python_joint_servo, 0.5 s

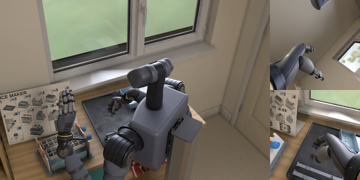R joints -9 30 -4 127 18 -76 66, 449 -251 147, 16 44 -88, 81 -57 -13, 21, tips 15 29 124, 24 65 125, 6 65 125, -10 40 66, -21 39 59. L joints 1 14 7 138 -26 31 51, 392 167 589, 73 -49 47, 56 4 -83, 96, tips 15 12 123, 21 -106 124, 4 -106 125, -13 -107 122, -28 -104 102. Torso joints 814. Base. Camera -402 930 1532, 39 -66 -64, -85 -53 3
right.servo_j([-0.151, 0.515, -0.065, 2.215, 0.312, -1.319, 1.156])
right.gripper.move(0.021)
right.move_thumb(0.015, 0.029, 0.124)
right.move_index(0.024, 0.065, 0.125)
right.move_middle(0.006, 0.065, 0.125)
right.move_ring(-0.010, 0.040, 0.066)
right.move_little(-0.021, 0.039, 0.059)
left.servo_j([0.020, 0.244, 0.119, 2.403, -0.458, 0.533, 0.891])
left.gripper.move(0.096)
left.move_thumb(0.015, 0.012, 0.123)
left.move_index(0.021, -0.106, 0.124)
left.move_middle(0.004, -0.106, 0.125)
left.move_ring(-0.013, -0.107, 0.122)
left.move_little(-0.028, -0.104, 0.102)
torso.move(0.814)
base.move(0.000, 0.000, 0.000)

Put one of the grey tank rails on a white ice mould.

right.servo_j([-0.237, 0.554, -0.266, 2.291, -0.044, -1.496, 1.151])
right.move_little(-0.021, 0.040, 0.059)
